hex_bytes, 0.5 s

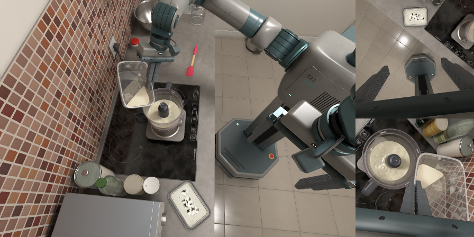R -105 605 430, -28 90 -34, -85 -39 -36, 3. L 235 416 91, 0 100 0, -64 0 77, 128. Camera 946, 1 91 42, 100 -2 0

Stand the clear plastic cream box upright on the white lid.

AAF80280F8768B883AFF8800800800800800800000
